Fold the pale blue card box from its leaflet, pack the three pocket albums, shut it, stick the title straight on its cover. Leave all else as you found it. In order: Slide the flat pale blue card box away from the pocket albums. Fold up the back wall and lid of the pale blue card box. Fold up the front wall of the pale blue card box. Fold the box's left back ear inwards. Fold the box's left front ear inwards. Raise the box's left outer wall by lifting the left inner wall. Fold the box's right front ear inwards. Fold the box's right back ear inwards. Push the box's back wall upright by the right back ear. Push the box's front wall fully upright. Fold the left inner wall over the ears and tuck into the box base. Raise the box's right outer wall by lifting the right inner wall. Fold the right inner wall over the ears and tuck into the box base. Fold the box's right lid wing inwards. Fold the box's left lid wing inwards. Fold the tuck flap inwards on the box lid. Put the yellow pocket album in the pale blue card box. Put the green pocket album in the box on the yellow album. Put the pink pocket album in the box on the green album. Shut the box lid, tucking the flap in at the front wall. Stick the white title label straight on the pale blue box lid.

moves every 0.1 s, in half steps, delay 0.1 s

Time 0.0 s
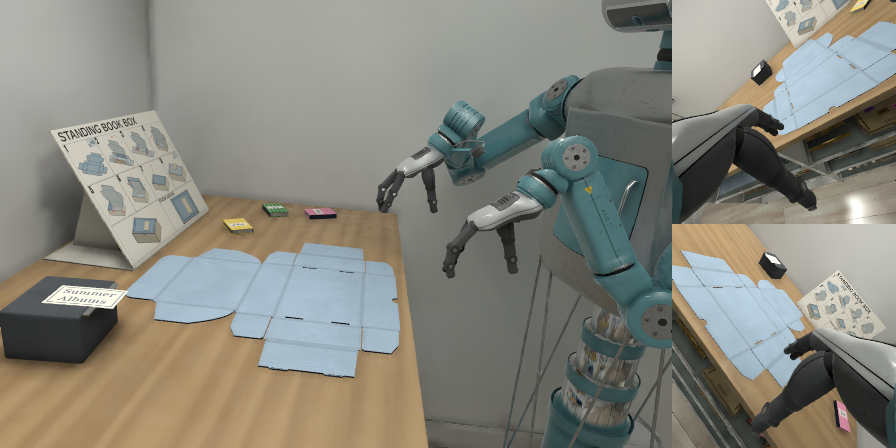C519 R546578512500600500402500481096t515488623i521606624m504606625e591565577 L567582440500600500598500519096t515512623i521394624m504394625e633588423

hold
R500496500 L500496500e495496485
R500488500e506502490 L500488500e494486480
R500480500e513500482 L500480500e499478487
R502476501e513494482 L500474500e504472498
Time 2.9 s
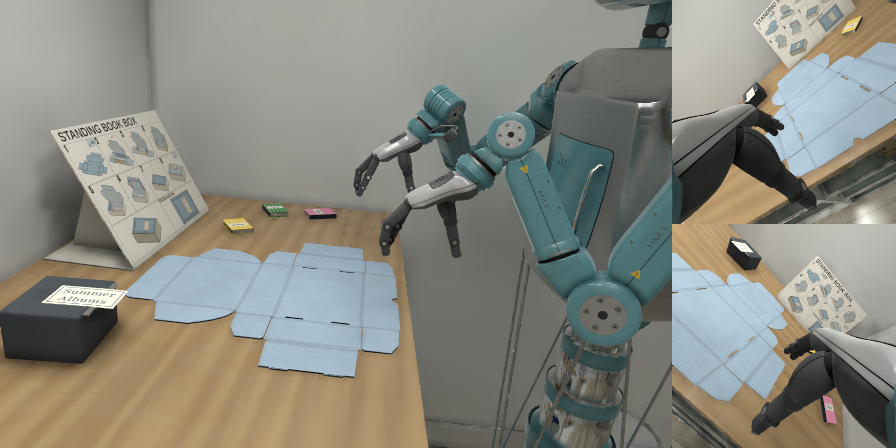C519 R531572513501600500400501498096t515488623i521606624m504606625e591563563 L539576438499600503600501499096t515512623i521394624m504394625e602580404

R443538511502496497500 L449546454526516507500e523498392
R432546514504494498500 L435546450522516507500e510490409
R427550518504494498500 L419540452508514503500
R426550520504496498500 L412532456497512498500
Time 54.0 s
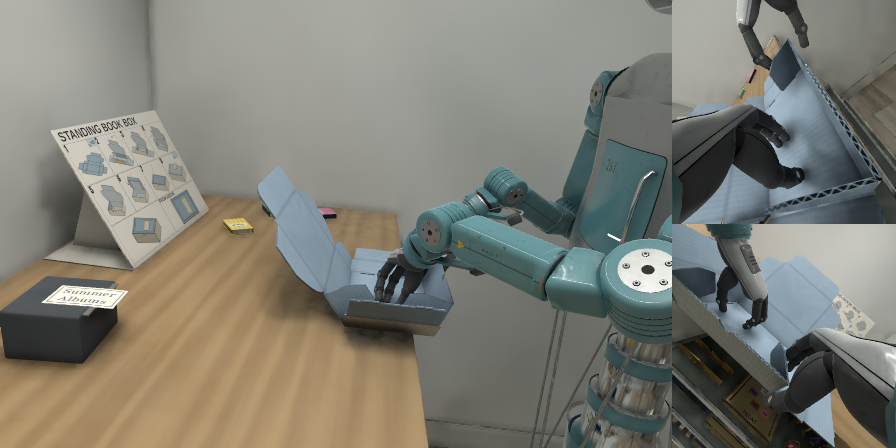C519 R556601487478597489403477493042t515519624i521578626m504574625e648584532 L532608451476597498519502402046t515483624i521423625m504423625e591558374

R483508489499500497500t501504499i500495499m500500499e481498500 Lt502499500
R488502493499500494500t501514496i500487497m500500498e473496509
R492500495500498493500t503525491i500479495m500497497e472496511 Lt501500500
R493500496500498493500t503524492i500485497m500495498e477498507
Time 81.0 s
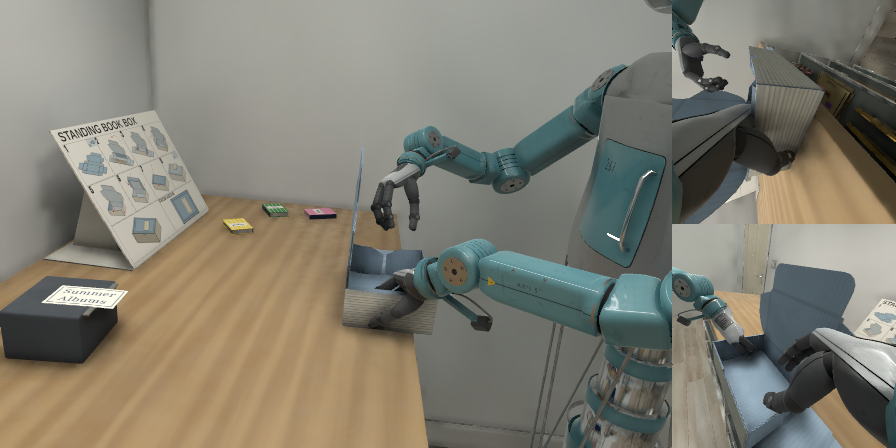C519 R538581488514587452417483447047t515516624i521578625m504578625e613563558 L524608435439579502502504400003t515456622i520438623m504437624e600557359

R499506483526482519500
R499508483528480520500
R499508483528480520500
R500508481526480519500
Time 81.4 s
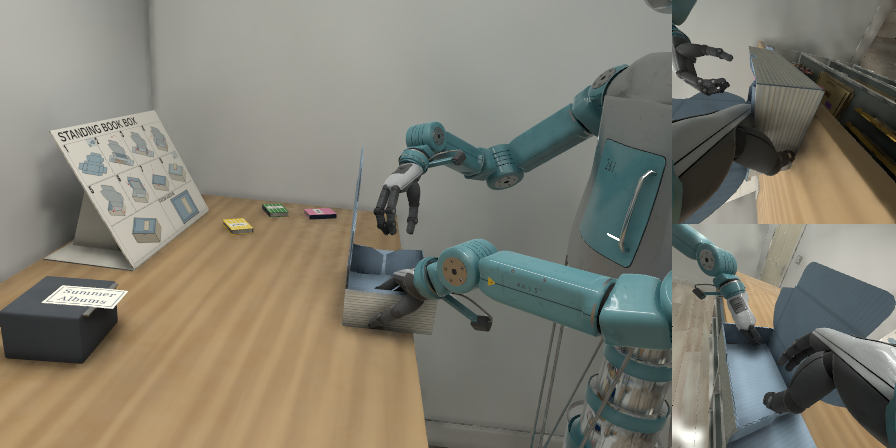C519 R538582485506596472428485433047t515516624i521578625m504578625e608560556 L524608435439579502502504400003t515456622i520438623m504437624e600557359

R500510481525480520500
R500512481525480520500
R497514482526480519500
R497516482526480519500
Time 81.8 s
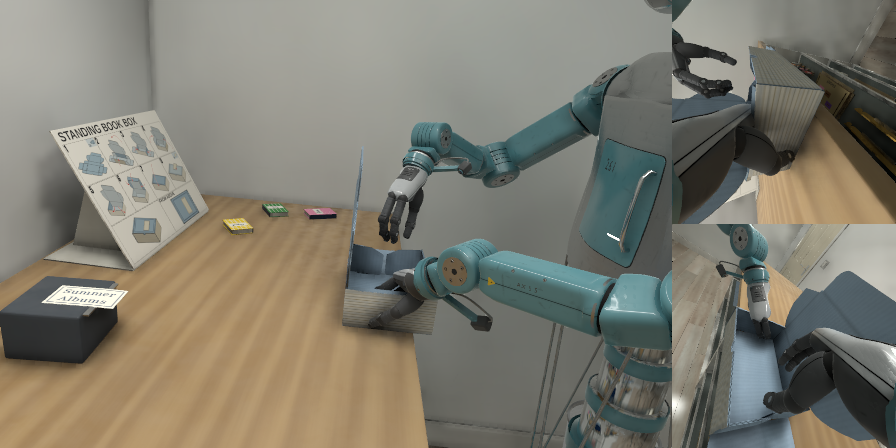C519 R538585482495599491441489420047t515516624i521578625m504578625e604558553 L524608435439579502502504400003t515456622i520438623m504437624e600557359

R497522482523480519500
R495532482520478517500
R489548484518476513500
R485564486511476509500
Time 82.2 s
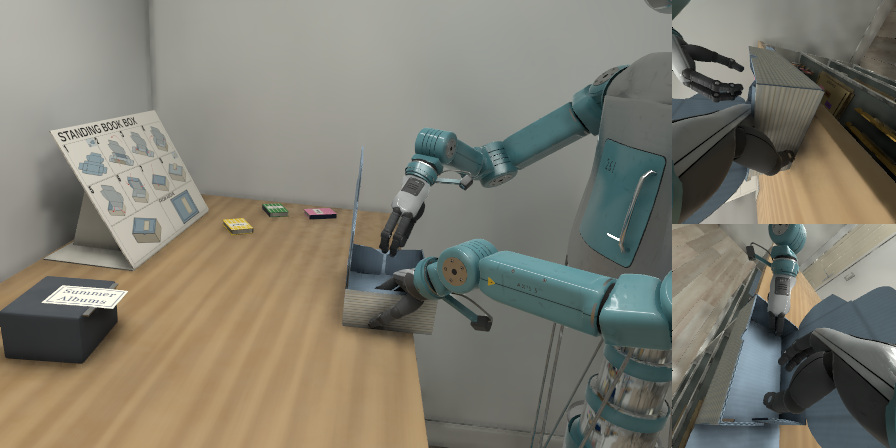C519 R536590478482598506455497411047t515516624i521578625m504578625e601558550 L524608435439579502502504400003t515456622i520438623m504437624e600557359

R486574489504476505500
R488568493501482503500
R492552495499490502500 Lt504472485m501515494
R497540498
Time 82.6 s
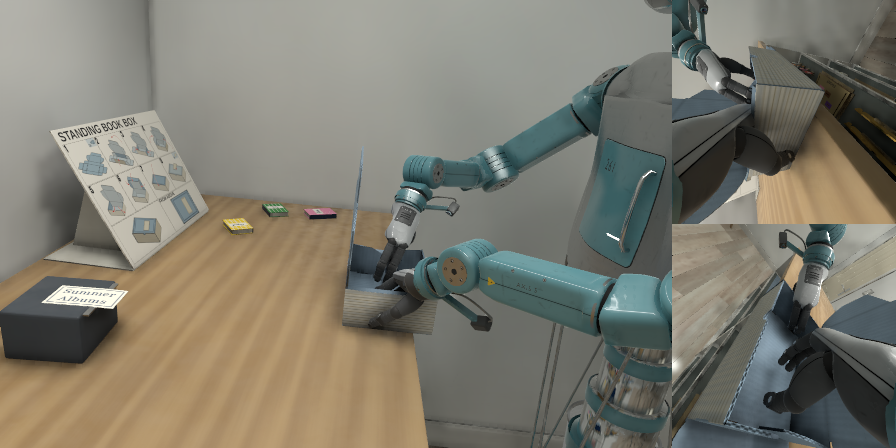C519 R533604476478597506469499405047t515516624i521578625m504578625e600560546 L524608435439579502502504400003t515456622i520438623m504437624e600557359

R498536499
R500528500
R502526504503500499500
R501526506
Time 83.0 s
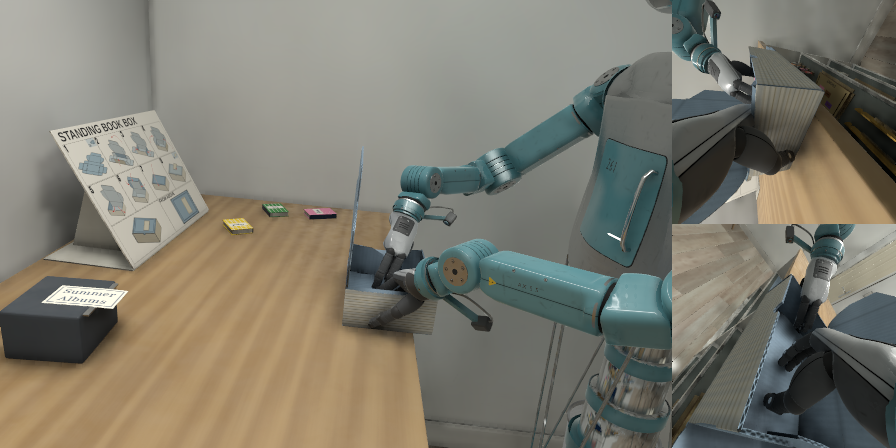C519 R533608475477597505470498405047t514515624i521576625m504578625e601561544 L524608435439579502502504400003t515456622i520438623m504437624e600556359

Rt501502501i500503501
hold
Ri500504501 L500498500504500500500
L499492497509502501500
Rt502503500i501505501 L500488496513502501500
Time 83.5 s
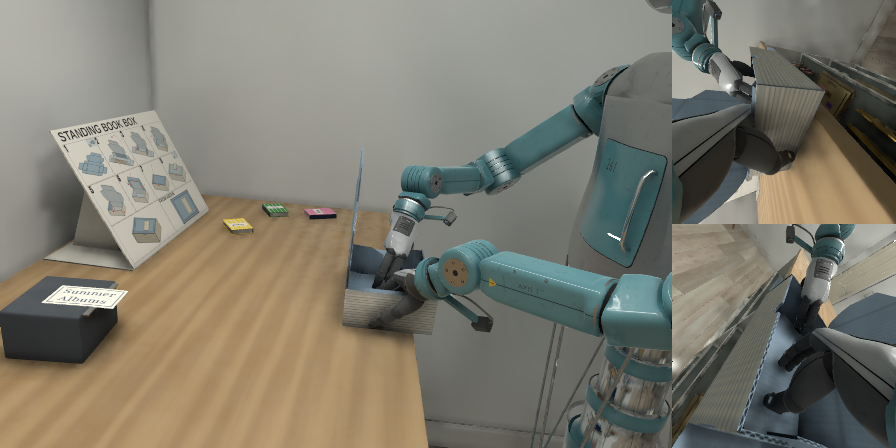C519 R533608475477597506470498405047t514515624i521576625m504578625e601561544 L524608435439579504501506400004t515456622i520438623m504437625e600557359

L499482494516502501500m500516492
Ri500506501 L497480493513502501500
Lt503470483
L496484500
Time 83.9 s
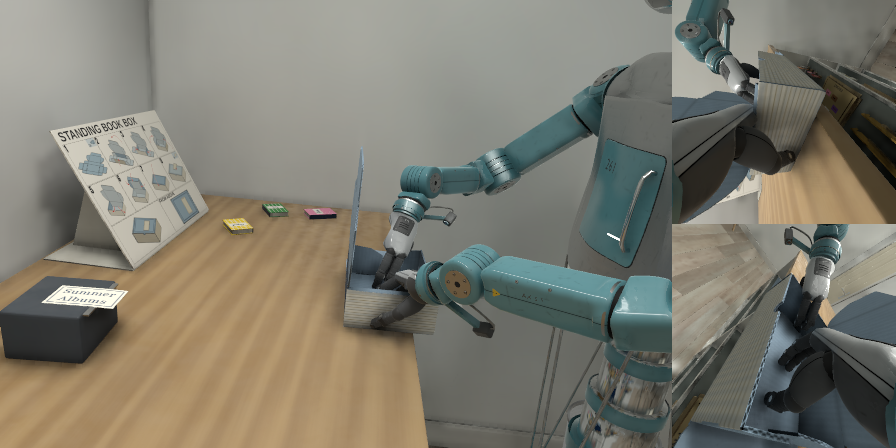C519 R532608475476597504470497405046t514517624i521578625m504578625e601561544 L525607434440579509501512401004t515457623i520439623m503437625e601555356

Ri500504501
Rt503499500 L497488501506500506500
L497494501504500509500
Rt503498501i500503501 L499500502500502512500
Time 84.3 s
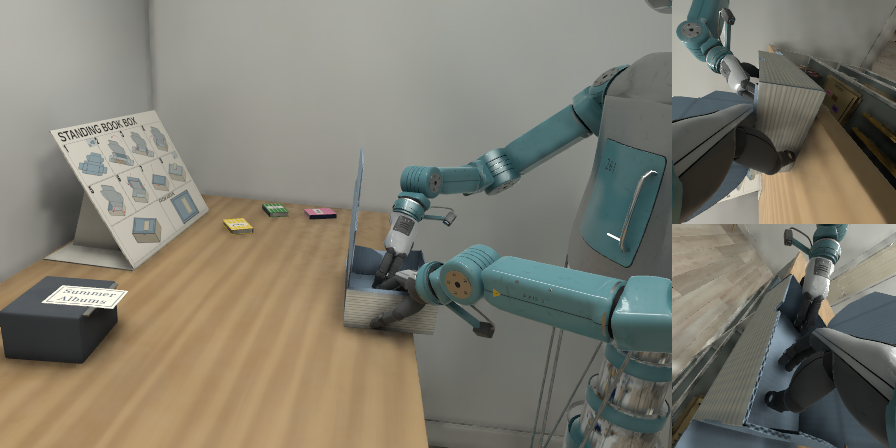C519 R532608475476597504471497404045t514518624i521579625m504578625e601561545 L525607434439579509501512401004t515457622i520439623m503437625e601555356

L498504503497502512500
Rt504497501i500502501 L498508503497502512500
L499516502499502513500t502472486i501514495m502515493
Rt504496501 L499518502499502513500t502471485
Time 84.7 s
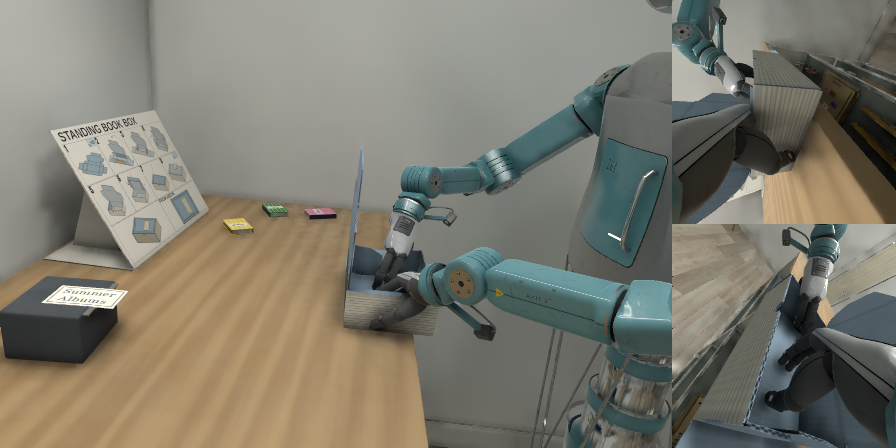C519 R532608475476597504471497404045t514518624i521578626m504578625e601561544 L525608434436576507501509400004t515457623i520439623m503438625e602557357

Lt502470483i500515494m501516492
Rt505496501 L499520502498502511500t502469483
Lt505467480i498517492m500512494
Rt505495500
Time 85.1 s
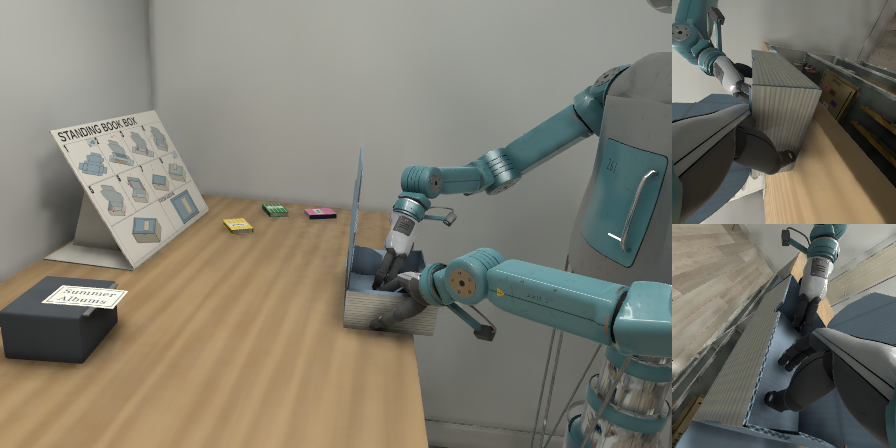C519 R532608475476597504471497404045t514518625i521578626m504578625e601561544 L525608434435576506501509400003t516457623i521440623m504438625e602557357

Ri500502500
Rt506495500 L499522502t503473486i499513495m500510496
L500526504t502479490i500508497m500508497
Rt506495501 L500532504501502513500t502483492i500506498m500506497
L500536504t501486494i500504499m500505498
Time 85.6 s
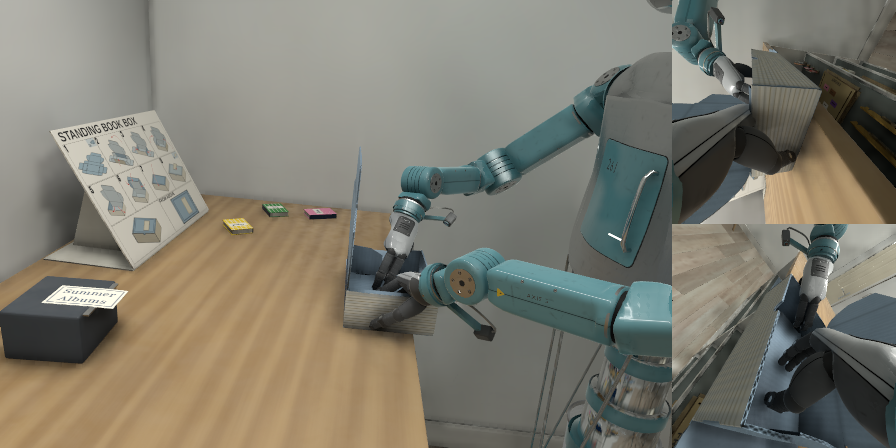C519 R532608475476597504471497404046t514517624i521578625m504578625e601561544 L524608434435576506501509400004t516458623i521440623m504438625e602557357

L501540506t501488495i500502499
Rt507494500 L500544507500502512500t501489496i500501499m500504498
L500546507t501490497i499500500m500503499
Li500499501
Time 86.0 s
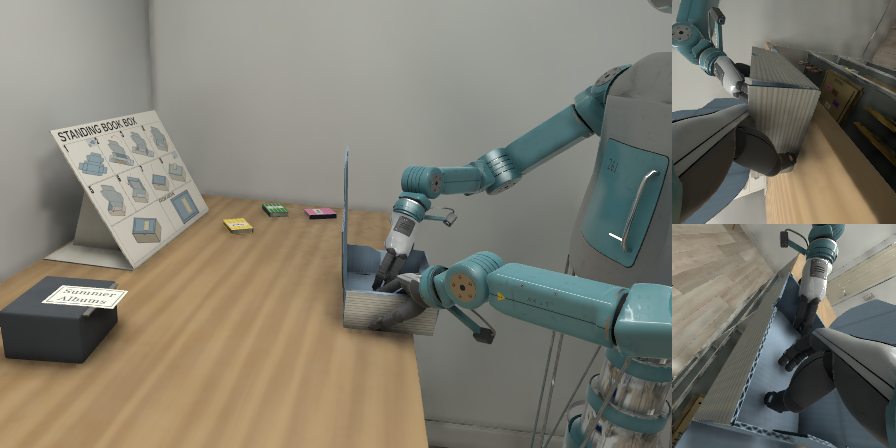C519 R533608475476597505471497404046t515516624i521578625m504578625e601561544 L524608435434575508501511401006t515460623i521440623m504439625e602558358

Rt506495501 L501544503t502490497
Rt506495501 L501544503m500501499
Ri501502500 Li500499500
Lt502490497
hold
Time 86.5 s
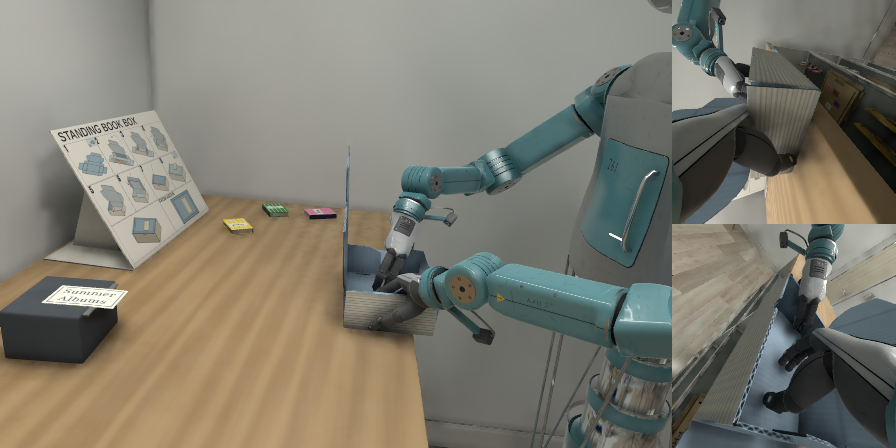C519 R533608475476597505470498405047t516516624i521578625m504578625e601561544 L524608435434575508501512401007t514461624i521439624m504439624e602557358

Rt505495501 Lm500501500
hold
R499512509 L501538503t503480492i500506498m500504498
R501486510 L502528501493500512500t505468484i500514494m500508496
R504452512499506494500 L502518501490500512500t506463479i499517492m501511495
R508418514497516493500t498500500i500499500 L502508497490498512500i499516493
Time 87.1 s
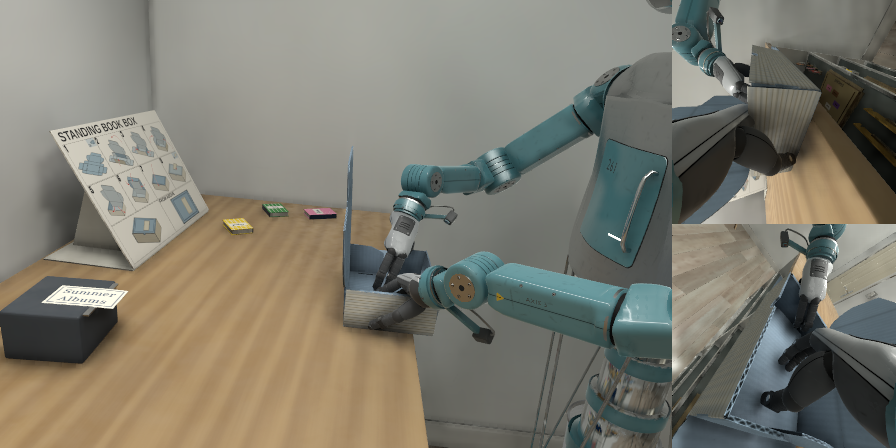C519 R533607476477597507470500405051t520513625i522579625m504578625e601561545 L524608435434575508501511401004t514459623i521441623m504438624e603558358

R514416523495524490500t495504499 L502504497491498511500
R519432533491528485500 L501504498t506467481i500517493
R519452541487530483500 L500506500497498508500
R517468541485530483500
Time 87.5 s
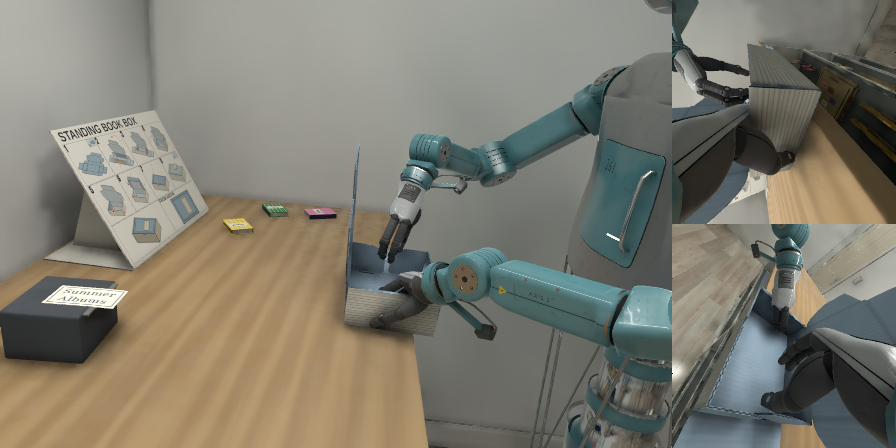C519 R536591481485599505456498410049t516515624i522579625m504578625e601557551 L525608435432573504501506400003t514457623i520440623m505438625e604559358

R514482542482528484500
R512490545482526484500
R512494545481526481500
R512492545480528483500
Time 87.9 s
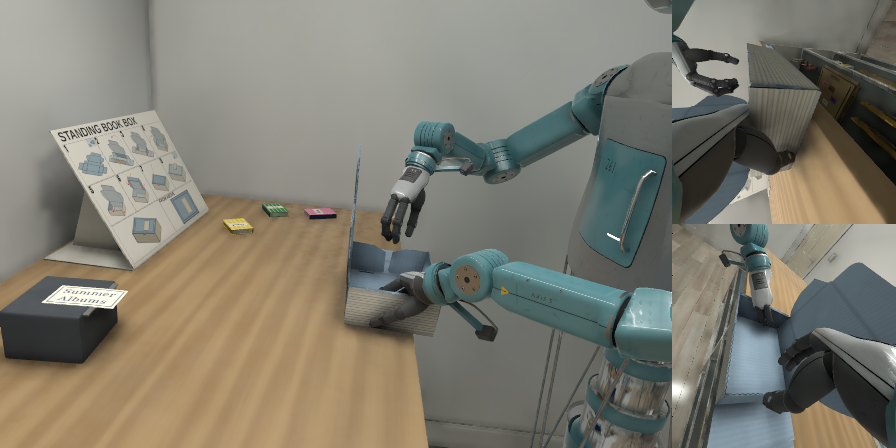C519 R540586489497600494437494422048t516516624i522578625m504578625e606557558 L525607435431572504501506400003t514457623i521440623m505438625e605560358

R510492544480528483500
R512494545482526484500
R512496541481526486500e535494534 L503508499498502503500
R511498535480528487500 L507508500498508503500
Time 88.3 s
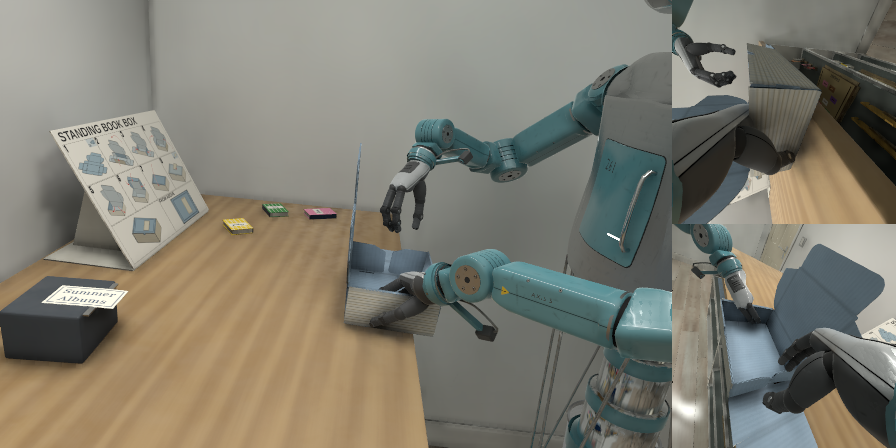C519 R543584498507598479422492437048t516516624i522578625m504578625e614557565 L525607435431572504501506400003t514457623i521440623m505438625e605560358

R510500530479530489500 L510510499499508502500
R507502523478530493500 L508510498
R507504519479530496500 L507510497499502502500
R507506516479530496500
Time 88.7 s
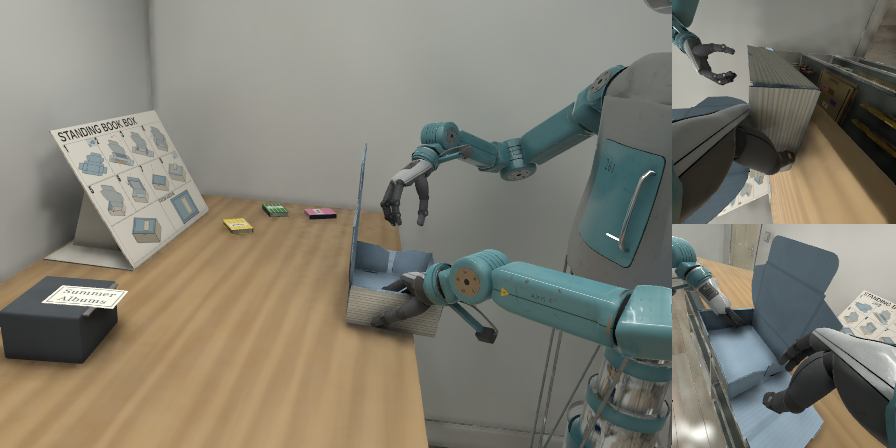C519 R545583504508592463410490457048t515516624i522578625m504578625e623557570 L526607435431572506497506400003t514457623i520440623m505438625e604558357

R506506513478528498500
R506506513478530498500
R507506511478530498500
R507506511478530498500
